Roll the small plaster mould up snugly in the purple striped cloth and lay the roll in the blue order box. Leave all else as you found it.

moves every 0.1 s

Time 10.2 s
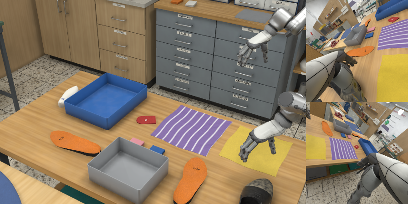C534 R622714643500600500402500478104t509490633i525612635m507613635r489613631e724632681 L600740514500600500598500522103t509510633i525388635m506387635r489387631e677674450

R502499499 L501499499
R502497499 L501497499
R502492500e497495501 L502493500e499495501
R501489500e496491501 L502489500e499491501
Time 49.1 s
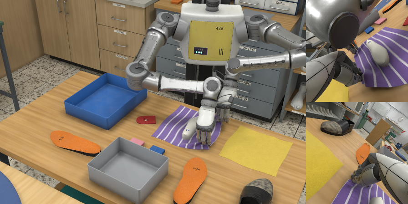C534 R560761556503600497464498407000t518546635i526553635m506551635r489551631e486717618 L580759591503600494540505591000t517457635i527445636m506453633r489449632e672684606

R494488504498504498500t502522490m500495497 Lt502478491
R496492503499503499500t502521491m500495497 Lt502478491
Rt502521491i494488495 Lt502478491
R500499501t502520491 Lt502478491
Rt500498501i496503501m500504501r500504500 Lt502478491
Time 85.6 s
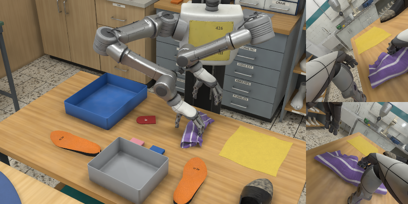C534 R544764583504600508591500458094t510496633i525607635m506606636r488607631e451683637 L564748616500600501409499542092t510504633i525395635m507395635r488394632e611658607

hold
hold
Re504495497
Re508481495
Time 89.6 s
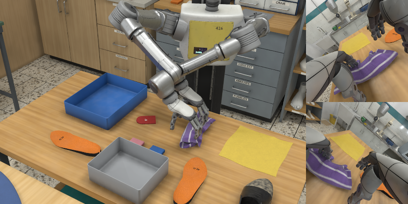C534 R537748558499600500591501458093t510496633i524605635m506605635r488606631e473652630 L545758592497600492409500542092t510504633i525395635m507395635r488394632e598668608

hold
hold
hold
R501499500
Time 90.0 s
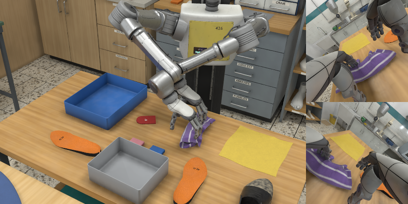C534 R537748558499600500591501458093t510496633i524605635m506605635r488606631e473652630 L544757592497600492409501542093t510504633i525395635m507394635r488394632e597668609

R498499495
R495499490 L501499501
R494499487 L504501498
R495499487 L507503496500500501500
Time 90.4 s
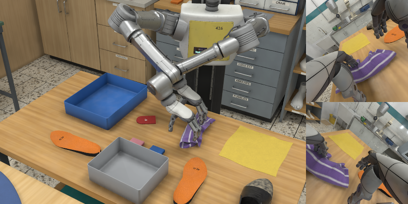C534 R535748554499600500591501458093t510496633i524605635m506605635r488606631e473655629 L545758592497600492409501542093t510504633i525395635m507394635r488394632e597668608

R498499491 L508506496
R499499497 L509508497
L507510498
L506510499
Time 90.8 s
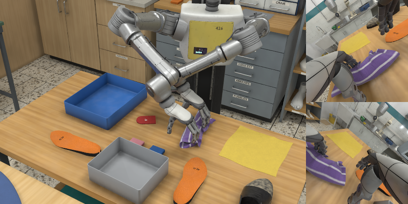C534 R534748551499600500591501458093t510496633i524605635m506605635r488606631e472657628 L548761590496600492409500542093t510504633i525395635m507394635r488394632e600670607

R501499501 L507507499
L509502499
L510490501
L510477505
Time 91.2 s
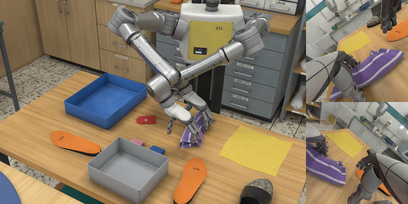C534 R534748551499600500591501458093t510496633i524605635m506605635r488606631e472657628 L551762589496600492409500542093t510504633i525395635m507394635r488394632e602669606

L511467513501500500500
R502499503 L512465523502500499500
R505499509 L515475532504500498500
R508499515 L517488536505500497500
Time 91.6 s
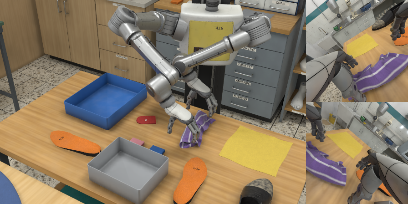C534 R534748553499600500591501458093t510496633i524605635m506605635r488606631e472656628 L556749598497600495409499542093t510504633i525395635m507394635r488394632e608660607

R509499517e503490503 L513495530505500498500
R508499515e504491502 L509497520504500498500
R505499509500501499500 L505499511
hold
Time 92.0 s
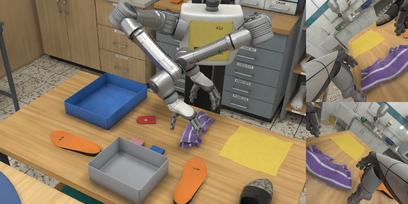C534 R537748558500600500591500458093t510496633i524605635m506605635r488606631e473652630 L560748607499600500409500542093t510504633i525395635m507394635r488394632e610659607

R501499501500500500500
hold
R502501501 L502502501
R504515502 L502515499
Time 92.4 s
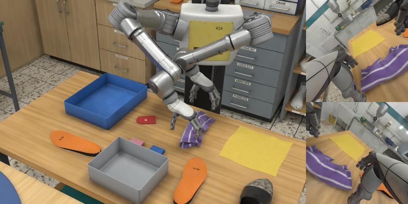C534 R537748558500600500591500458093t510496633i524605635m506605635r488606631e473652630 L560749607500600500409500542093t510504633i525395635m507394635r488394632e610659607

R505529502 L502529496
R505532501 L502532495
R504527501e507517489 L502526498
R503519502e506512492 L502519500
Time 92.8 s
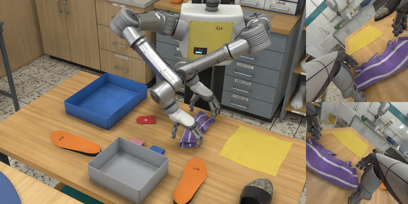C534 R539761558500600501591500458093t510496633i524605635m506605635r488606631e475658626 L560761605500600500409500542093t510504633i525395635m507394635r488394632e608667605

R502511503 L502512501
R501505502
L501501501
hold
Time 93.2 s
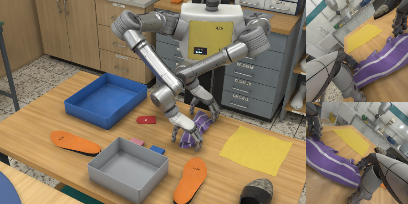C534 R539764559500600500591500458093t510496633i524605635m506605635r488606631e476660625 L561764606500600500409500542093t510504633i525395635m507394635r488394632e607670604

hold
Rt500503500i500498500m500499500r500497500 Lt500497500i500503500m500502500r500501500
Rt501506500i500495500m500495500r500494500 Lt501494500i500506500m500505500r500504500
Rt501506500r500494500 Lt501494500i500506500
Rt501506500i500495500m500495500r500494500 Lt501494500i500506500m500505500r500504500
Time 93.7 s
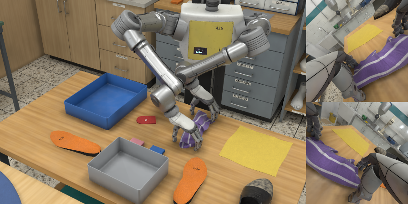C534 R539764559500600500591500458083t511502634i524601635m506601635r488601631e476660625 L561765606500600500409500542082t511498633i525400635m507398635r489397632e607670604

Rt501506500i500495500m500495500r500494500 Lt501494500i500506500m500505500r500504500
Rt501506500i500495500m501495500r500494500 Lt501494500i500506500m500505500r500504500
Rt501506500i500495500m501495500r500494500 Lt501494500i500506500m500505500r500504500
Rt501505500i501495500m500495500r500495500 Lt501495500i500506500m500505500r500504500
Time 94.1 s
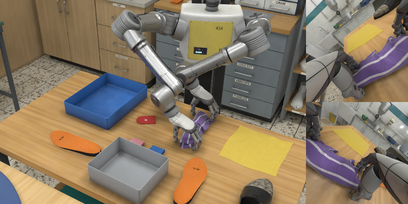C534 R539764559500600500591500458070t512509634i524595635m507595635r488593631e476660625 L561764606500600500409500542068t512491633i525408635m507404635r489402632e607670604

Rt501505500i501495500m500495500r500495500 Lt501495500i500506500m500505500r500504500
Rt501505501i500495500m500495500r500495500 Lt501495501i500505500m500505500r500505500
Ri500495500m500495500r500495500 Li500505500m500505500r500505500
Rt501504500i500495500m500495500r500495500 Lt501496500i500505500m500505500r500505500
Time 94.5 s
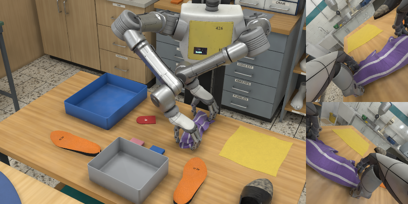C534 R539764559500600500591500458057t513515634i525588635m507589635r488586631e476660625 L561764606500600500409500542056t513485634i525415635m506411635r489408632e607670604

Ri500495500m500495500r500495500 Li500505500m500505500r500505500
Rt501503500i500495500m500495500r500495500 Lt501497500i500505500m500505500r500505500
Rt501504500i500495500m500495500r500495500 Lt501497500i500505500m500505500r500505500
Ri500495500m500495500r500495500 Lt501496500i500505500m500505500r500505500
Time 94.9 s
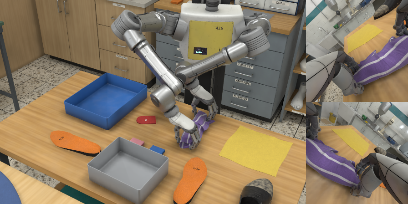C534 R539764559500600500591500458047t513519634i525582635m507582635r488580631e476660625 L561764606500600500409500542045t513481634i525421635m506418635r489414632e607670604

Rt501504500i500495500m500495500r500495500 Li500505500m500505500r500505500
Rt501504500i500495500m500495500r500496500 Lt501496500i500504500m500505500r500505500
Ri500495500m500495500r500496500 Li500504500m500505500r500505500
Rt501504500i500495500m500495500r500496500 Lt501496500i500505500m500505500r500506500
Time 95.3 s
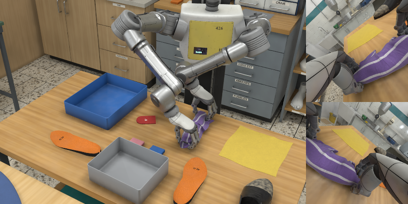C534 R539764559500600500591500458036t514524634i525575635m507576635r488574631e476660625 L561764606500600500409500542035t514477634i525427635m506424635r489421632e607670604

Rt501504500i500495500m500495500r500496500 Lt501496500i500505500m500505500r500506500
Rt501504500i500495500m500495500r500496500 Li500505500m500505500r500506500
Rt501504500i500495500m500495500r500496500 Lt501496500i500505500m500505500r500506500
Rt501504500i500494500m500494500r500496500 Li500505500m500505500r500506500
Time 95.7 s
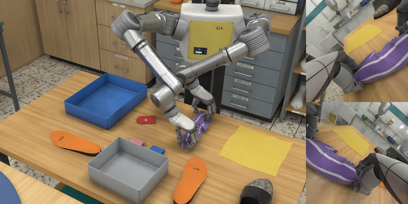C534 R539764559500600500591500458025t515529634i525569636m507569636r489569631e476660625 L561764606500600500409500542024t515473634i525433635m506431636r489429632e607670604

Rt501504500i500494500m500494500r500496500 Lt501496500i500505500m500505500r500506500
Rt501504501i500494500m500494500r500496500 Lt501496500i500505500m500505500r500506500
Rt501504501i500494500m500494500r500496500 Lt501496501i500506500m500506500r500506500
Rt501505500i500493500m500494500r500495500 Lt501496501i500506500m500506500r500506500
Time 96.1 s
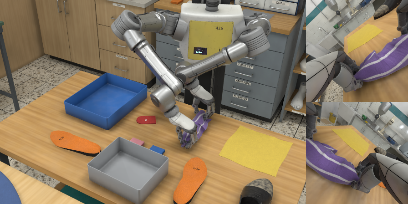C534 R539764559500600500591500458013t516533635i525563636m507561636r489564631e476660625 L561764605500600500409500542013t515468634i525439636m506437636r489437632e607670604

Rt501507499i500493499m500494499r500495500 Lt501495500i500506500m500506500r500506500
Rt501507500i499492499m500494500r500495500 Lt501493500i500507499m500506500r500506500
Ri499493499m500495500r500495500 Lt501493499i499507498m500506499r500506499
Rt501506500i499493499m500495500r500495500 Lt501493499m500506499r500506499
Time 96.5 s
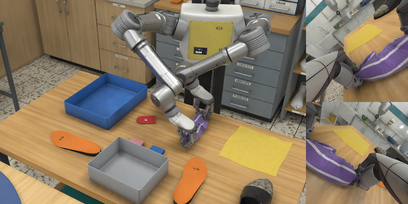C534 R539764559500600500591500458001t516538635i525556636m507555636r489557631e476660625 L561764606500600500409500542003t516464635i526445636m506444636r489444632e607670604

Rt501508499r500495500 Lt501496499i499502499m500502499
Rr500496500 Lt501488497i498506498m500503498
Rt502513496i499495498m499495497 Lt502480493i497511496m499505497
Rt502520493i497490496m499492496 Lt503475490i496514494m499507496
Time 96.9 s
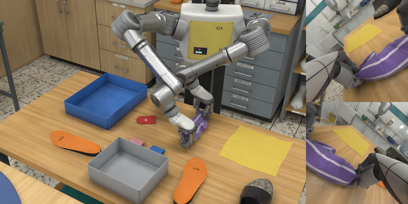C534 R539764559500600500591500458000t517540636i525554635m507554637r489552631e476660625 L561764605500600500409500542000t516462635i525446636m506445636r489448631e607670604

Rt503526489i496486494m499491495 Lt503475491i496514494
Rt503526489 Lt503476491
Rt503525490 Lt503477491
Rt503525490 Lt503477491
Rt503525490 Lt503477491
Rt503525490 Lt503477491
Rt503525490 Lt503477491
Rt503525490 Lt503477491
Rt503525490 Lt503477491
Rt503525490 Lt503477491
Rt503525490 Lt503477491
Rt503525490 Lt503477491
Rt503525490 Lt503477491
R501498501t503525490 L501499501t503477491
R501493501t503525490 L501493501t503477491
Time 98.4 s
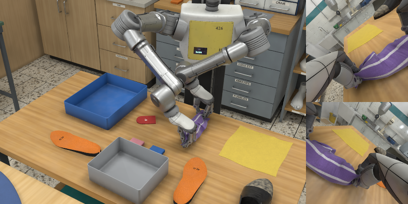C534 R539764559500600500591500458000t517541635i525554635m506553636r489552631e476660625 L561764606500600500409500542000t517461634i523445636m506446635r489448631e607669604

R501486502t503525490 L501486501t503477491
R501478502t503525490 L501479502t502477491m500506497
R502472502t503525490 L501473502t502477491
R502465501t503525490e498485508 L501465501t502477491
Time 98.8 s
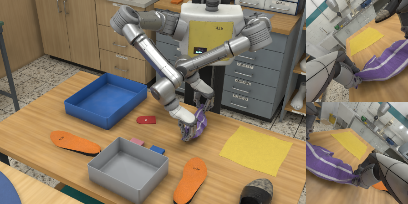C534 R539755559500600500591500458000t517542635i525554635m506553636r489552631e475655627 L561755606500600500409500542000t517461634i523444636m506446635r489448631e609664605

R501458501t503525490e498483509 L501459502500499500500t502477491
R501455503500499500500t503525490e495484511 L499456504t502477491
R500458507500498500500t503525490e493486512 L496459508500498499500t502477491e499469512
R497471512500496500500t503525490 L492471514500497499500t502477491e488472515
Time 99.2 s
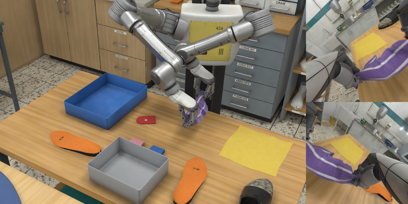C534 R539737560500600500592500460000t517542635i525554636m506553636r489552631e473647633 L559737608500600500408500540000t517461634i523444636m506446635r489448631e611652609

R496484515500495500500t503525490 L488485519500495500500t502477491e484485512
R496494513500496500500t503525490 L489494516500496500500t502477491
R498498508500497501500t503525490 L494498510500497500500t502477491
R501499504t503525490 L498499505t502477491
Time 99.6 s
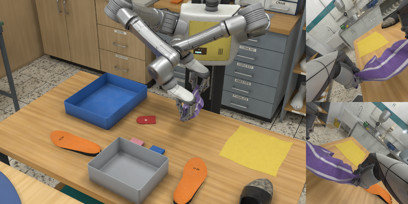C534 R537735565500600499594500465000t517542635i525554635m506553636r489552631e469645637 L555735613501600500406501535000t517461634i523444636m506446635r489448631e605648613

Rt503525490 L501499502t502477491
Rt503525490 Lt502477491
Rt503525490 Lt502477491
Rt503525490 Lt502477491
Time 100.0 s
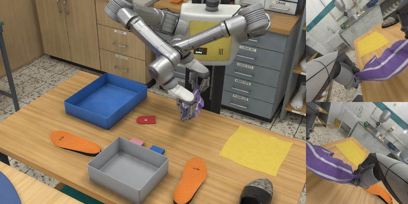C534 R537735565499600500594500465000t517542635i525554635m506553636r489552631e469645637 L555735613500600500406500535000t517461634i523444636m506446635r489448631e605648613

Rt503525490 Lt502477491
Rt503525490 Lt502477491
Rt503525490 Lt502477491 B499497499
Rt503525490 Lt502477491 B497490496
Rt503525490 Lt502477491 B494479492
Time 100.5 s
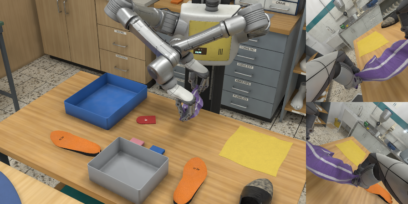C534 R535735566499600500594501465000t517542635i525554635m506553636r489552631e467645638 L554735614500600500406500535000t517461634i523444636m506446635r489448631e603648614

Rt503525490 L498498503500500500500t502477491 B491468487
R496498503500500499500t503525490 Lt502477491 B488458483
Rt503525490 L496499503t502477491 B485451480
Rt503525490 Lt502477491 B483445478
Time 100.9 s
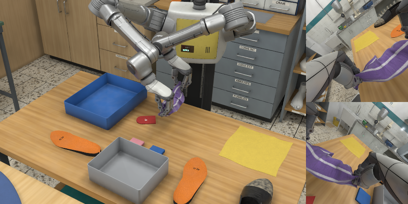C534 R511735575500600500592500460000t517542635i525554635m506553636r489552631e446645650 L532735622500600500408500540000t517461634i523444636m506446635r489448631e581648619

Rt503525490 Lt502477491 B481440476
Rt503525490 Lt502477491 B481438475
Rt503525490 Lt502477491 B481438474
Rt503525490 Lt502477491 B481440475
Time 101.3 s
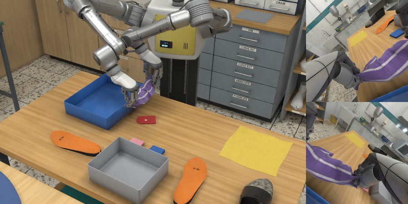C534 R475735592500600500589500453000t517542635i525554635m506553636r489552631e416645671 L498735637500600500412500547000t517461634i523444636m506446635r489448631e548648630

Rt503525490 Lt502477491 B482444477
Rt503525490 Lt502477491 B485450480
Rt503525490 Lt502477491 B488458483
Rt503525490 Lt502477491 B490467486
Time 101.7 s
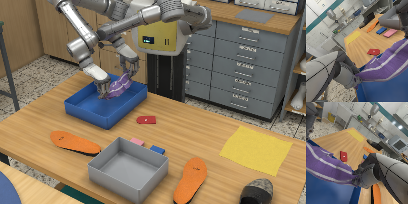C534 R445735608500600500585500448000t517542635i524554635m506553636r489552631e392645690 L472735652500600500415500552000t517461634i523444636m506446635r489448631e522648641

Rt503525490 Lt502477491 B493477490
Rt503525490 Lt502477491 B497489495
Rt503525490 Lt502477491
Rt503525490 L504499499t502477491
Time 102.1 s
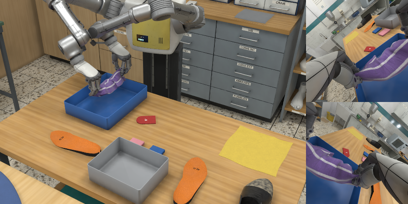C534 R437735612500600500584500446000t517542635i524554635m506553636r489552631e386645696 L465735656500600500416500554000t517461634i523444636m506446635r489448631e514648644

Rt503525490 Lt502477491
Rt503525490 Lt502477491
Rt503525490 Lt502477491
Rt503525490 Lt502477491
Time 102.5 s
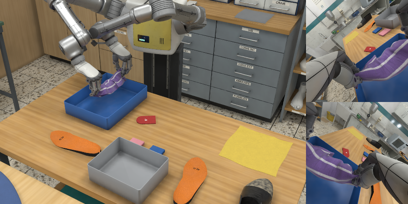C534 R438735612500600500584500446000t517542635i524554635m506553636r489552631e386645696 L465735656500600500416500554000t517461634i523444636m506446635r489448631e514648645

Rt503525490 Lt502477491
Rt503525490 Lt502477491
Rt503525490 Lt502477491
Rt503525490 Lt502477491
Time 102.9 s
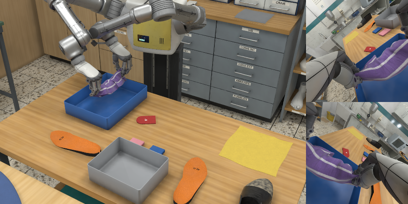C534 R438735612500600500585500447000t517542635i524554635m506553636r489552631e386645696 L465735655500600500415500553000t517461634i523444636m506446635r489448631e514648645

Rt503525490 Lt502477491
R497505503500499500500t503525490 L497505503t502477491
R492514504500498500500t503525490 L490513506500499500500t502477491
R491522504t503525490 L489522506500498500500t502477491
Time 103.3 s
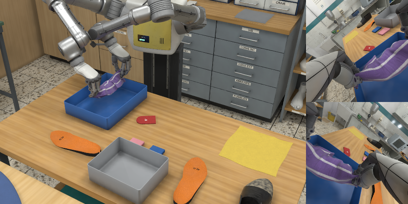C534 R436738613500600500585500448000t517542635i524554635m506553636r489552631e384648696 L463738657500600500415500553000t517461634i523444636m506446635r489448631e511650645

R495529503t503525490 L494529504t502477491
R500532501t503525490e500518488 L500532502t502477491
R503532501t503525490e502518487 L502532501t502477491
R502527501t503525490e501517489 L503528501t502477491
